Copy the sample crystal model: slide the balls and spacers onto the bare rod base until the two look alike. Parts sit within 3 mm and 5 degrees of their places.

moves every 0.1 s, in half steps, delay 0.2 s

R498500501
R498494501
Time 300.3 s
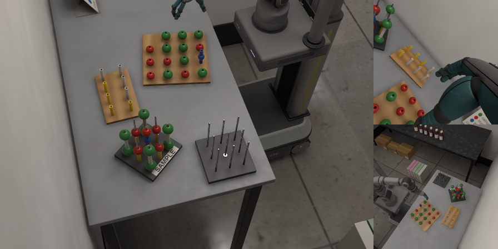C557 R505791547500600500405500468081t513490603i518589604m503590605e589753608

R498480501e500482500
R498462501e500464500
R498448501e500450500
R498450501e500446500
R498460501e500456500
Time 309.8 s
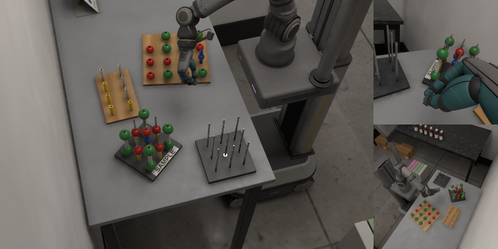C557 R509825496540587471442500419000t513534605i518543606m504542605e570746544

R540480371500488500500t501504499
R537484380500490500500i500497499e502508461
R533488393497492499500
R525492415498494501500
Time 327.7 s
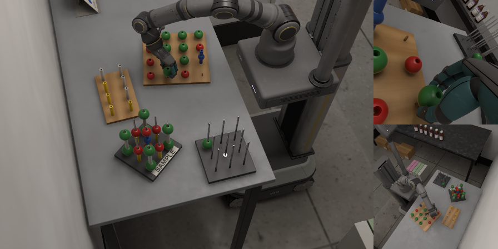C557 R487853536500600500571500430032t513516604i518560605m503560605e533771540

R571426419500496500500t500512498i500493499e578430474
R577430412t500513497m500495499
R580434409499496498500t501514497i500491498
R581438406499496498500
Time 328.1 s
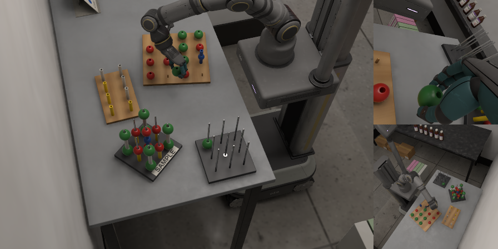C557 R497842525499600500572501431031t513516604i518560605m503560605e546759537

R581442406499496498500
R581446406499496498500
R583448403499496498500
R583452403
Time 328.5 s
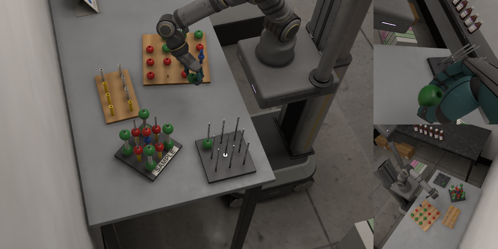C557 R513830506500600500574500433031t513517604i518560605m503560605e559751537

R584456403500496500500
R586460402
R586466400499496498500
R586474400
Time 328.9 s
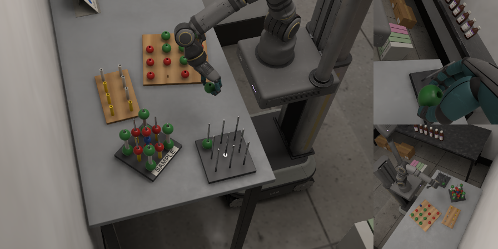C557 R525824491499600501575501434031t513516604i518560605m503560605e568747539

R580484407497496499500
R572492416
R556498435
R540502454
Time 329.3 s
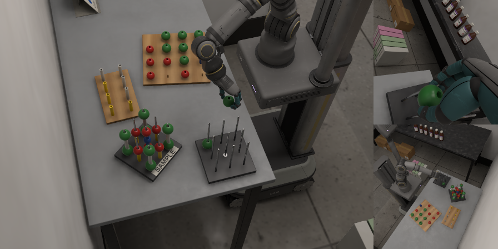C557 R541821473500600500577500436031t513517604i518560605m503560605e572746538

R523502476
hold
hold
R498500501
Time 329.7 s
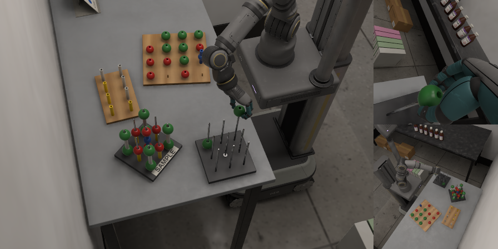C557 R545821469500600500577500436031t513517604i518560605m503560605e573747536

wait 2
R496502501
R496506501502500499500
R496512501
R496516501
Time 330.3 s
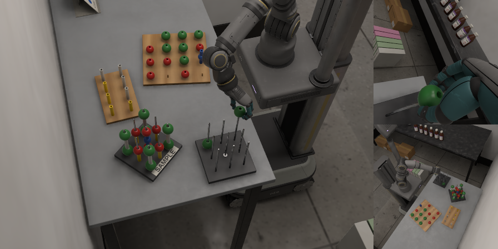C557 R545822469500600500577500436031t513517604i518560605m503560605e573747536

R498520501
R498522501
R499530503
R499542503e495508483
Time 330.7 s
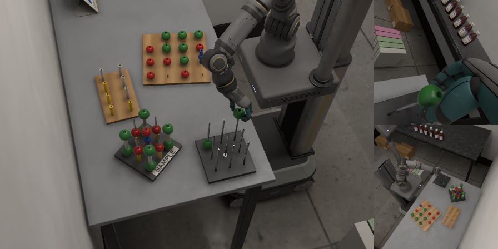C557 R544825468500600501577500436031t513517604i518560605m503560605e572747535

R499556503e492510475
R498568501
R499570503
R499566503
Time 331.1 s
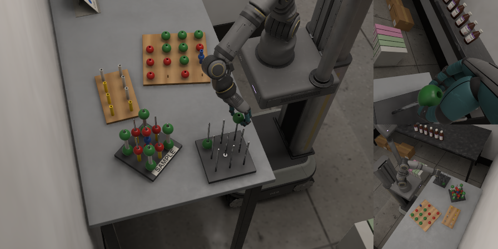C557 R545833468500600501577500436031t513517604i518560605m503560605e570749531

R499552503
R499540503
R499522503
hold
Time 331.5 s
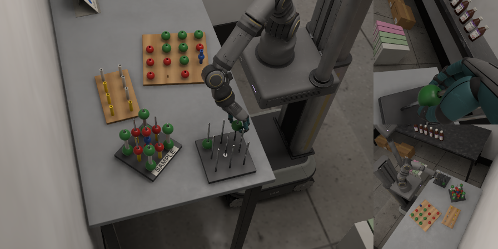C557 R545844469500600501577500436031t513517604i518560605m503560605e568751527

hold
hold
hold
hold
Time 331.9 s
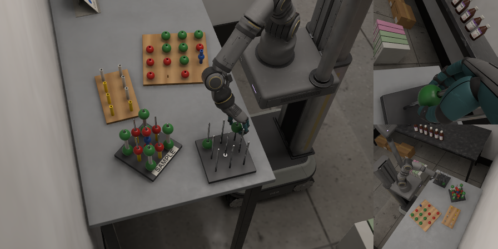C557 R545845469500600501577500436031t513517604i518560605m503560605e567752527

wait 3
R497498503t501507499i499495499m501497499
R497494503t500501500i500499500m500499500
R497480503t500499500i500501500m500501500
R498462501t500498500i500501500m500502500
R498432501t500498500i500502500m500502500
R495410504t500497500i500502500m500502500
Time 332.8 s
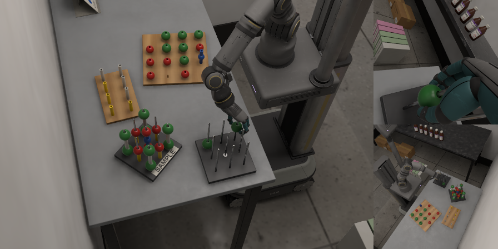C557 R544841469500600501577500436035t513515604i518562606m503562606e568751528

R485398521t500496500i500505500m500505500
R471404541t500498500i500504500m500504500
R450442571501506497500
R435486592503512497500
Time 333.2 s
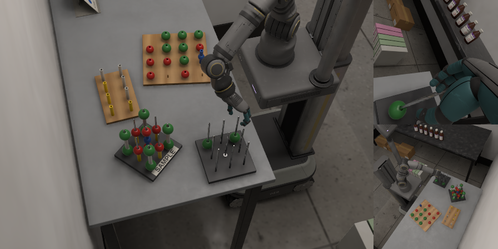C557 R542827471500600500577500436042t513512604i518566606m503566606e572747535

R425524604506520493500
R422544608508526493500i500499500m501499500
R424554607508530493500
R425560606508532493500
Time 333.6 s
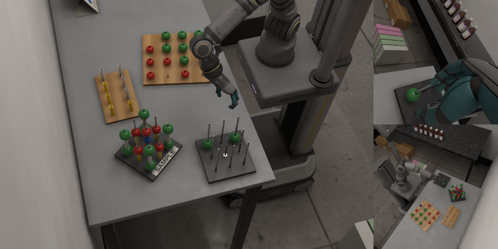C557 R531827487503600502570500428043t513512604i518567606m503567606e570747539

R425560604507532491500e454520486
R425562604507532491500
R425560604507532491500
R423560605505532492500
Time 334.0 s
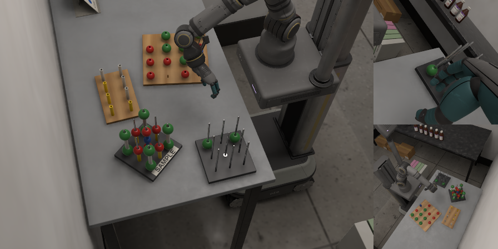C557 R517839508510599506553499415042t513512604i518566606m504566606e562750537

R424556607505532492500
R424552607505530492500
R428542603506528493500
R435532592504524494500e437548514
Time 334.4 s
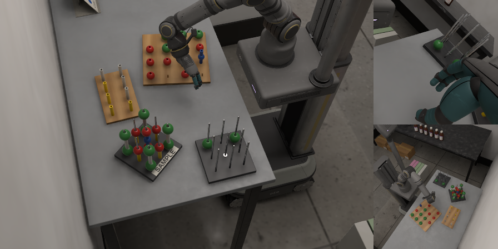C557 R506847523516599506539499408042t513512604i518566606m504566606e549757537

R449520573503518497500
R463512553501510497500
R479506530
R491502514500502500500
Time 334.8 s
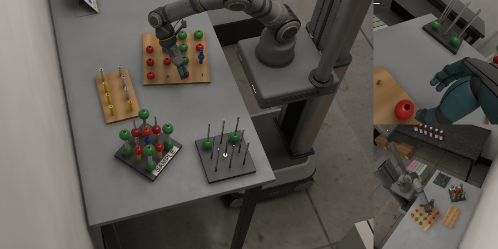C557 R497852537520598506527500404042t513512604i518566606m504566606e540764540

hold
hold
hold
R507506502
R512516504
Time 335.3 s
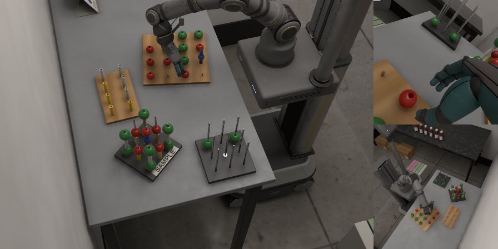C557 R495852539520598505527500404042t513512604i518566606m504566606e539765540

R519528505
R522534507
R522536507
R519536505t500502500i500499500m500499500
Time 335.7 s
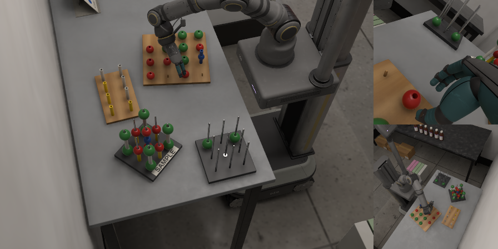C557 R498856539520598505527500404042t513512604i518566606m504566606e538765540

R514530503t500505500i500497500m500498500
R510524503t500502500m500497500
Rt500505500i500494500m500494500
R501508502t500504500i500494500m500494500
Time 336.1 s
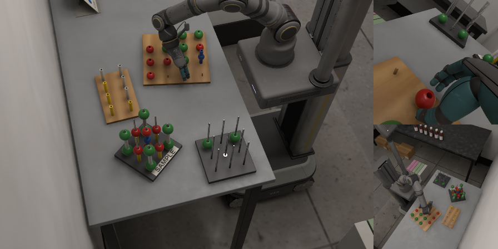C557 R501861540520598505527500404038t513514604i518564606m504565606e537766540

Rt500504500i500494500m500494500
Rt500504500i500494500m500494500
Rt500501500i500496500m500494500
Rt500503499i499497499m500498499
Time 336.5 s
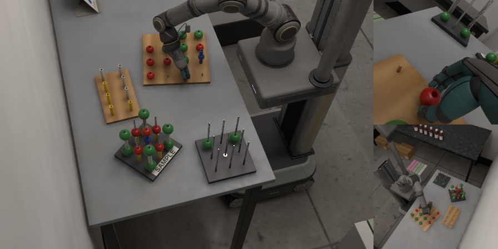C557 R501862540520598505527500404027t513518605i518558606m504558606e537767540

Rt501508498i499494498m500498498
R501496502t501514497i499492497m500496498
R501482502i500491497
R501464497t501513497m500495498
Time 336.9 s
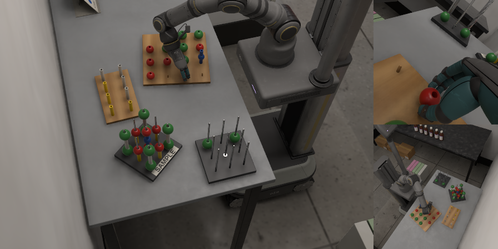C557 R501862540520598505527500404026t513519604i518557605m504557605e537767540

R507444484500504500500i500491498
R514428464500508500500
R525420437500514500500e568446488
R535418413500518500500e581442488
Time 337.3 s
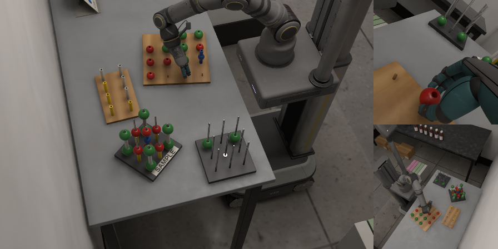C557 R502854538520598505525500403025t513519604i518556605m503557605e542762540

R542422398499522498500
R543426391499524498500
R544430388499524498500
R546432386499526498500
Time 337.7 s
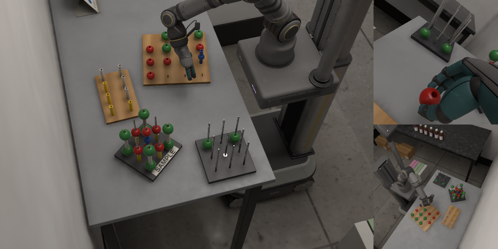C557 R508841522520598503513501401025t513519604i518556605m503557605e556752539

R547436385500526500500
R547440385498526501500
R547444383498526501500
R548448380497526499500
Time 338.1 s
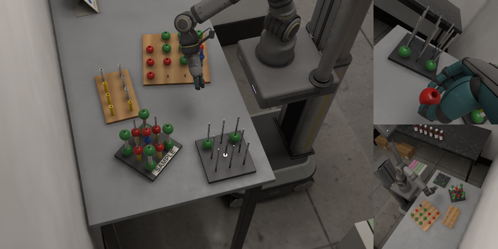C557 R517829499520598500496501400025t513519604i518556605m503557605e570746544

R549452378499526498500
R549456378497526499500
R550464375498526501500
R550474375498524501500
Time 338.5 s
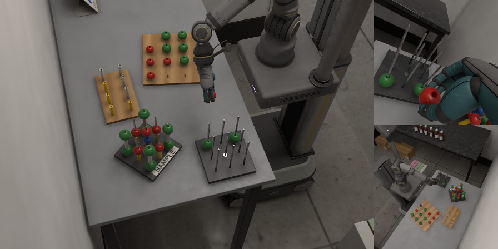C557 R526821478521598497481501402025t513519604i518556605m503557605e577744546

R547490383498522501500
R540502394498518501500
R531514419498514501500
R521518444
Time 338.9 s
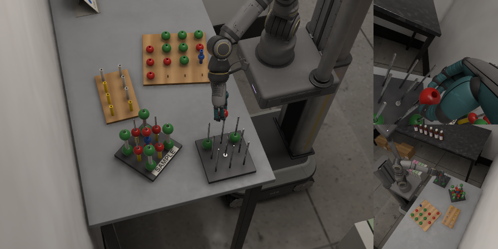C557 R533819460520598494470500405025t513519604i518556605m503557605e578745543

R512514470499506498500
hold
hold
R499500503498500501500
